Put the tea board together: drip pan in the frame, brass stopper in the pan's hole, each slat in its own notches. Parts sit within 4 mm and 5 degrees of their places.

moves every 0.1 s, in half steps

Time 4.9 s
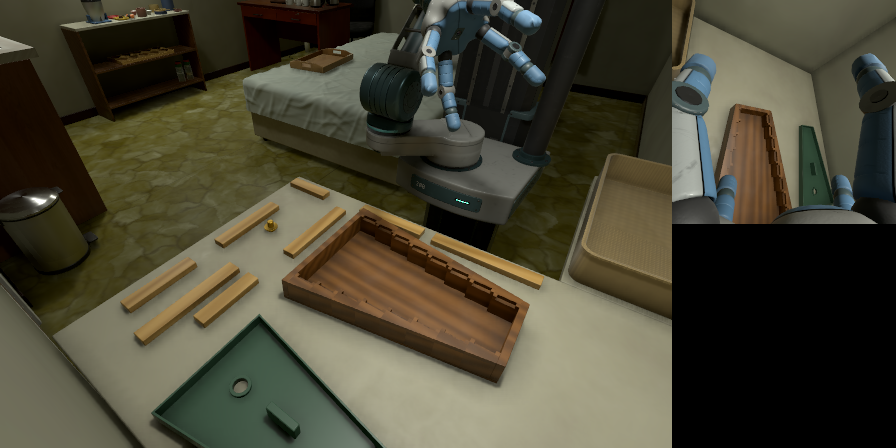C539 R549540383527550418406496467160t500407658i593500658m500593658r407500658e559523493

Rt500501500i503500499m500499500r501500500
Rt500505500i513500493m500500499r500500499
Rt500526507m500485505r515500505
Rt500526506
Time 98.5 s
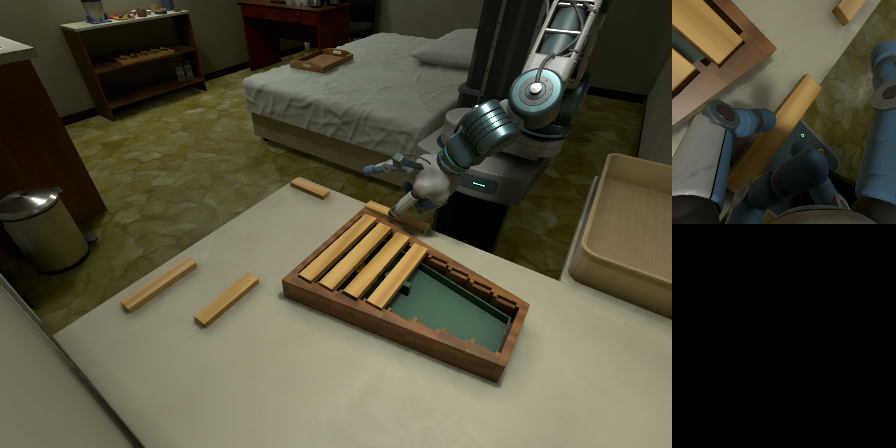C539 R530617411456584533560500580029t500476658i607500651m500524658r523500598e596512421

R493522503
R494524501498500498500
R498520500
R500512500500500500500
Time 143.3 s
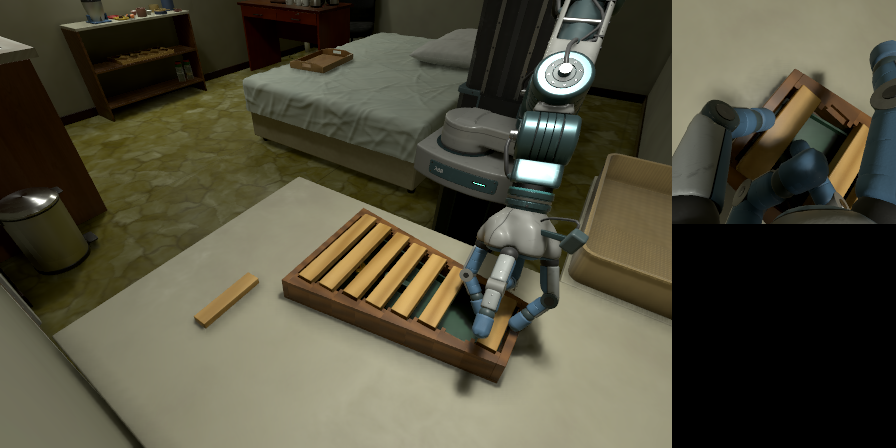C539 R556611334481585451421516559029t500475658i607500651m500523658r523500598e597513417

hold
Rm500501499
R498498500
R494482501
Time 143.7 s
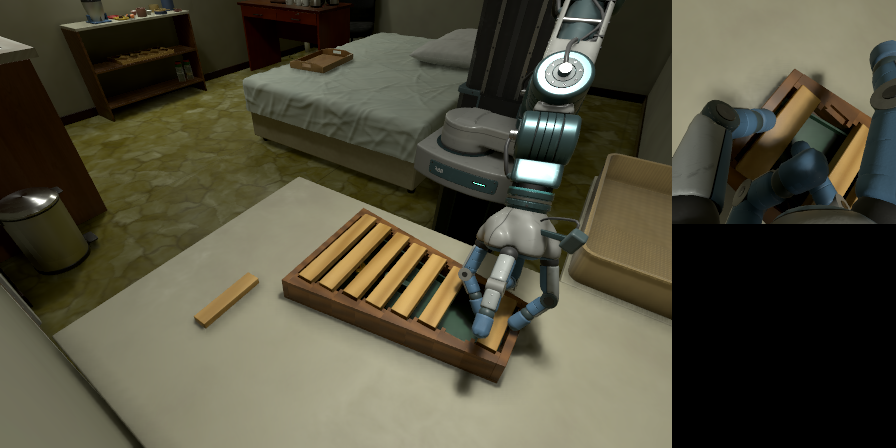C539 R556610334481585451421516559029t500476658i607500651m500524657r523500598e597513417

R485464505502500502500
R455458510
R425466514502500502500
R404482517502500502500
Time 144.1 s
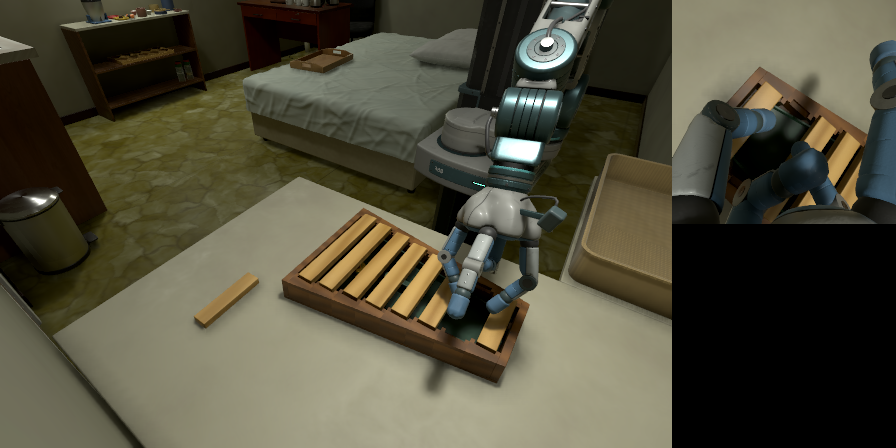C539 R544602337479585452420514559030t500476658i607500651m500524657r523500598e594511419

R399496520501500504500
R397504522501500504500
R397506522501500504500e445520490
R397508520503500503500
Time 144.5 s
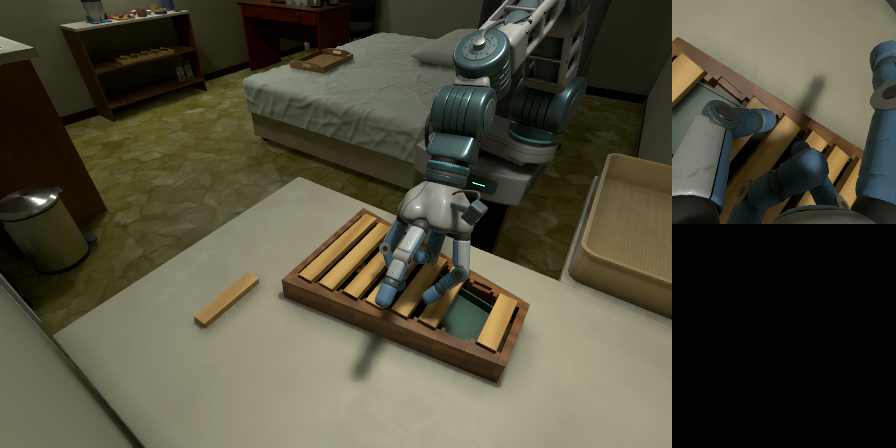C539 R522603341477585453420511559030t500476658i607500651m500524657r523500598e583513417

R399508520501500504500
R397508522501500504500
R397506522501500504500
R397506520501502504500
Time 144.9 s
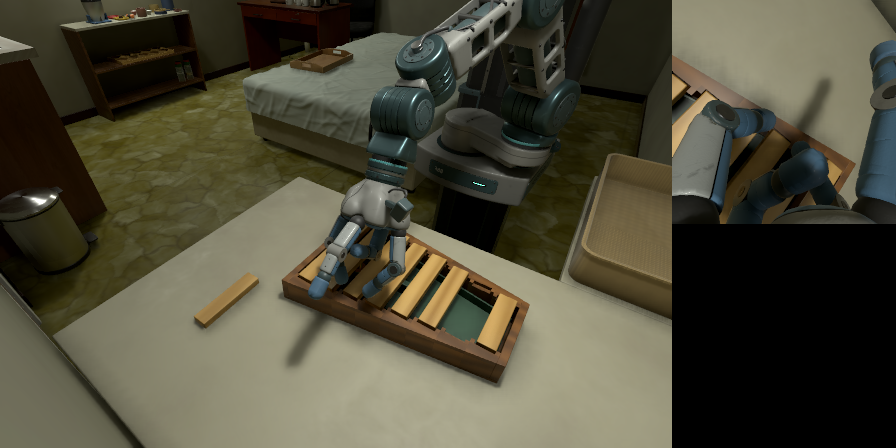C539 R500605346474585455420508559030t500476658i607500651m500524657r523500598e569517415

R399508520501502504500
R399508520501500504500
R397506520501500504500
R397508522501500504500
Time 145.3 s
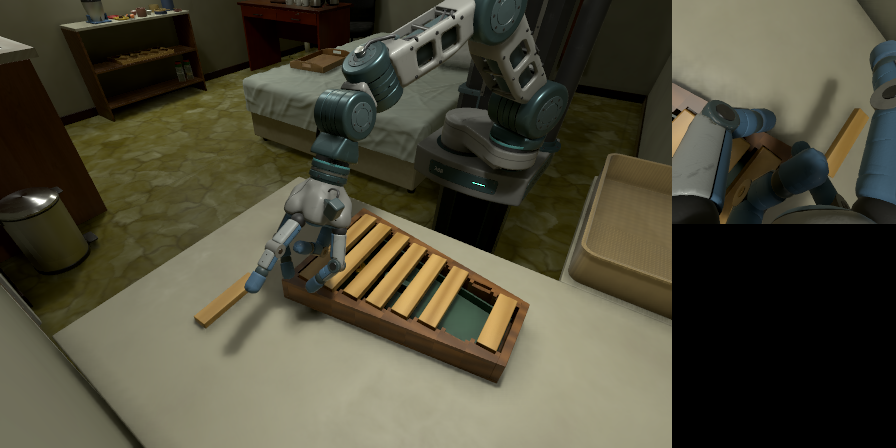C539 R477606350472585456420504560030t500476658i607500651m500524657r523500598e553521414

R397506522501500504500
R399508520501500504500e428538500
R401512519501500504500
R415524514501500504500
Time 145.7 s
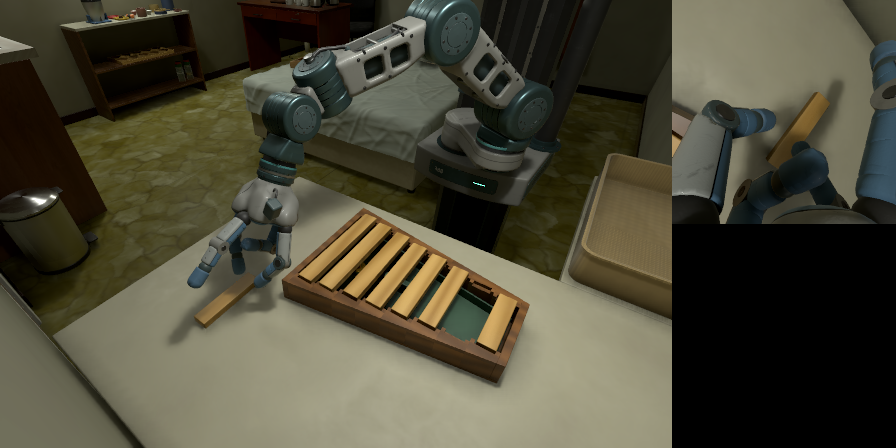C539 R456609355470585457420501560030t500476658i607500651m500524657r523500598e537529414

R428534510
R454536502499500504500
R480530498
R497516497
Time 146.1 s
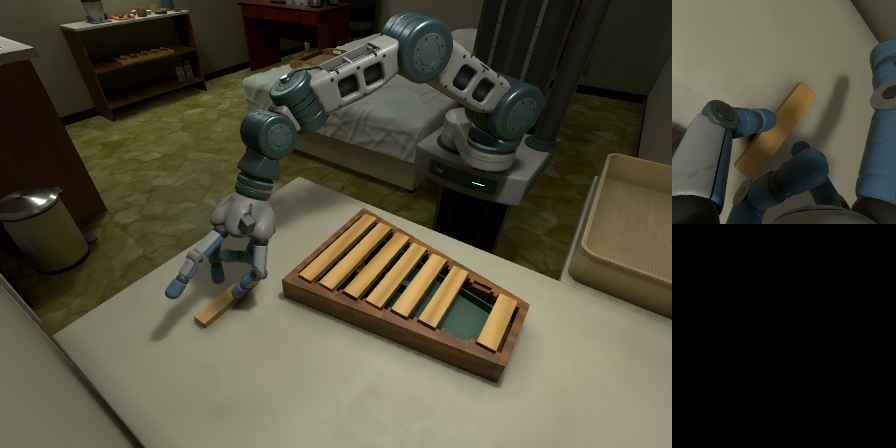C539 R448616355469585457419500559030t500476658i607500651m500524657r523500598e528535413

R498506500
hold
hold
R499510496502500500500
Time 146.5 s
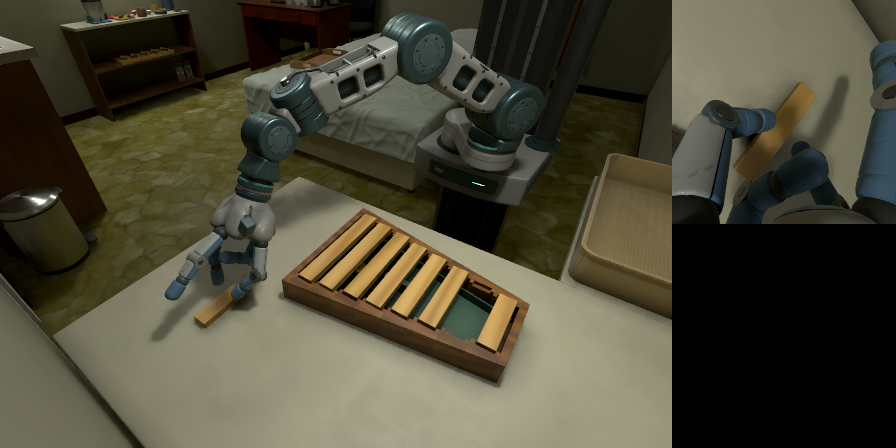C539 R447616355468585457420500559030t500476658i607500651m500524657r523500598e528536413

R497522493
R497526493
R498520498
R500512500
